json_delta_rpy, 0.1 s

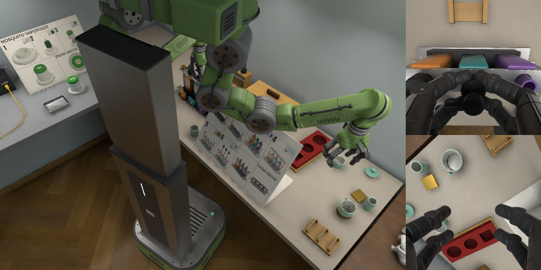R 228 -579 236, 0 0 -100, -65 76 0, 56, tips 18 -36 146, 18 36 147, -18 36 147, -18 -36 146. L 417 139 160, 0 0 -100, -27 -96 0, 3, tips 19 9 145, 18 -10 146, -18 -10 145, -18 11 146. Base. Camera -528 -538 1039, 54 38 -75, 57 -82 -1

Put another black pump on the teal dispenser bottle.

{"right": {"grip": 0.45}, "left": {"position": {"x": 0.7, "y": 0.6, "z": -0.2}, "rotation": {"roll": 0.0, "pitch": 0.0, "yaw": -9.1}, "grip": 0.00}}
